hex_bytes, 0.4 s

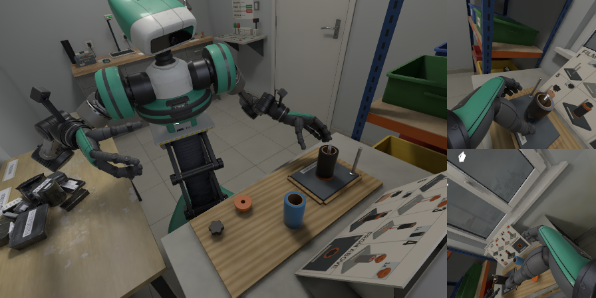R -227 247 383, 97 12 20, 17 24 -96, 96, tips 15 -12 123, 21 106 124, 4 106 125, -13 107 122, -28 104 102. L 260 459 599, 27 60 -75, -94 0 -33, 85, tips 15 3 124, 21 -96 125, 4 -97 125, -13 -97 121, -28 -96 106. Camera 591, -8 60 80, 99 13 0

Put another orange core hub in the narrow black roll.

8008008018008008000008008008008008008008008008008008008008008008007FC7FD7FE8008008003367FF8357FF7DA7C38017FF9B67667FF91C7DA80C876827
